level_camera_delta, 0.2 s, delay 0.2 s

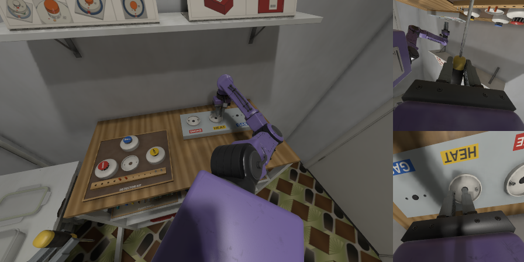R 145 554 626, 0 100 0, -98 0 -19, 20. L -344 452 10, 46 6 89, -89 0 46, 29. Base. Head -62 49. Camera 646, 0 76 66, 100 0 0

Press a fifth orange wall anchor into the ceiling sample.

R411493432500500500500 L500500500500500500472 B500500500
